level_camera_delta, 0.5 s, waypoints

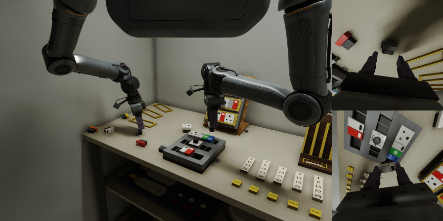R 189 367 831, 6 100 -6, 1 6 100, 44. L -131 451 1000, 18 98 4, -23 0 97, 55. Base. Camera 500, 0 35 94, 100 1 0

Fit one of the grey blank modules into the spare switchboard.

R524543500510570504490 L500500500 B500500500
